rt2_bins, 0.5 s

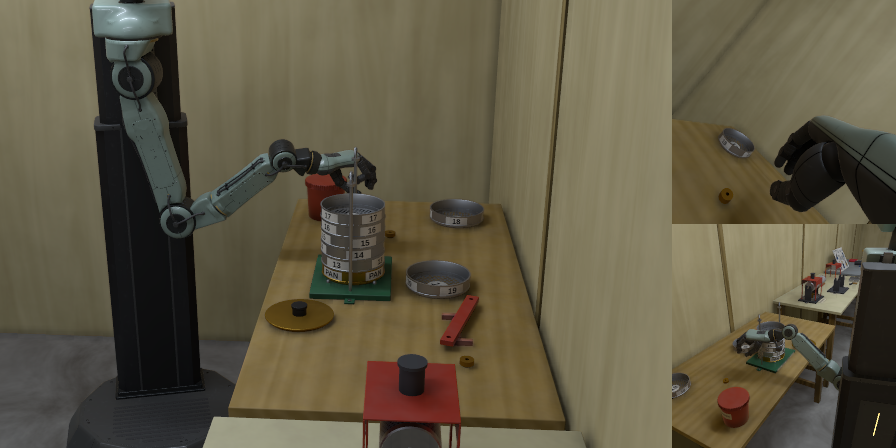R 138 599 175, -4 57 -82, -9 81 57, 20, tips 19 37 149, 30 76 150, 8 76 150, -13 48 80. Base. Camera 2535 28 985, -92 19 -35, 20 98 0

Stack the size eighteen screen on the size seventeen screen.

0 87 212 104 128 129 144 210 128 128 128 128 128 128 128 128 128 128 128 128 128 128 128
